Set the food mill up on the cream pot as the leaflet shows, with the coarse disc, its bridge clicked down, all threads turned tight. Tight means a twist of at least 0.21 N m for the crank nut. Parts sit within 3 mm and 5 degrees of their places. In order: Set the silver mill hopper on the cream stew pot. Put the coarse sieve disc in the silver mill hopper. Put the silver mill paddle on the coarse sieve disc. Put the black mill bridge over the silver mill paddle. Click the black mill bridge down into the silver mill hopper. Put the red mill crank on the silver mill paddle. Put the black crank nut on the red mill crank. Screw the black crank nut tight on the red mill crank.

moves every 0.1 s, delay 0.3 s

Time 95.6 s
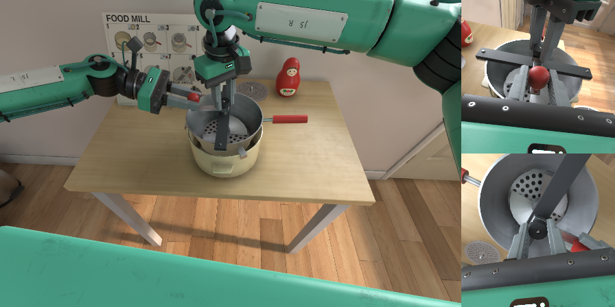C553 R497584352500600500418500443026e583532319 L481582354595531495494500400030e355553302

R501505499500504500500
R501505499500523500500
R501506499500543500500
R500505499501553500500
R501505499501556500500
R501505499501557500500e497493499
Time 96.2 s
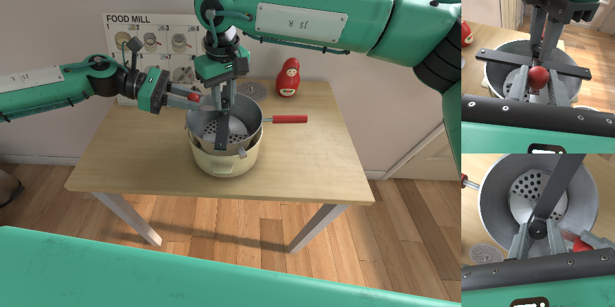C553 R497585353500600500411500454026e583531319 L481582355595531495494500400030e355553303

R501505499500557500500e498492498
R501505499500556500500e498492498
R501505499501556500500
R501505499501556500500
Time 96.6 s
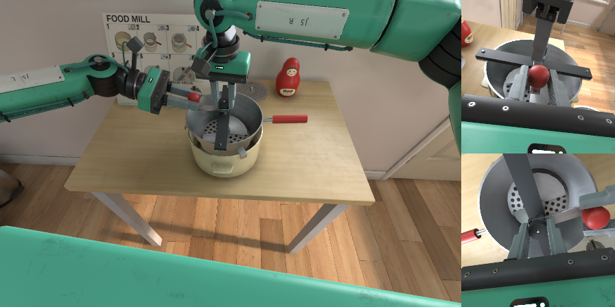C553 R497585353500600500405500531026e583528318 L481582355595531495494500400030e355554303

R501505499501556500500 L501499499
R501505499501557500500
R501505499501556500500e497490497
R501505499501556500500e496489497
